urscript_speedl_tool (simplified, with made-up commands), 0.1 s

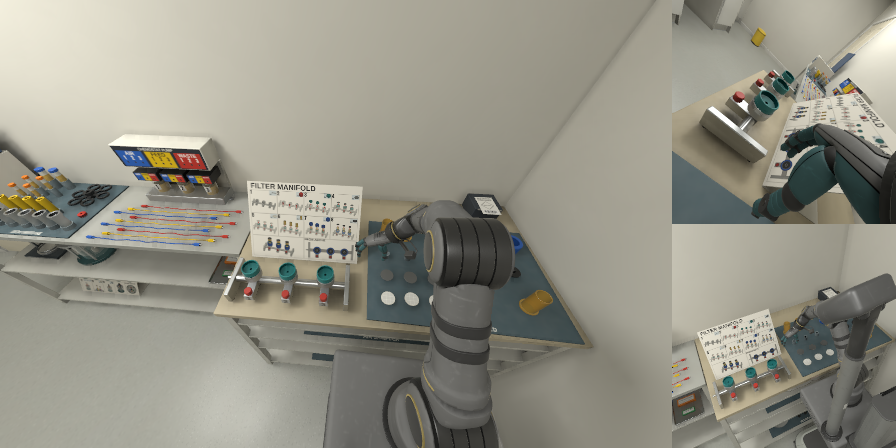R 116 608 431, -2 100 1, -97 -2 24, 66, tips 13 0 105, 18 79 106, 3 79 106. Base. Camera 1550, 0 73 69, 100 0 0

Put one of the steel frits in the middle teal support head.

speedl(in_tool([-0.048, -0.144, 0.149, -0.05, 0.01, 0.05]), a=5)
rq_move(46)
set_thumb([0.000, 0.000, 0.000])
set_index([0.000, 0.000, 0.000])
set_middle([0.000, 0.000, 0.000])
set_base([0.000, 0.000, 0.00])
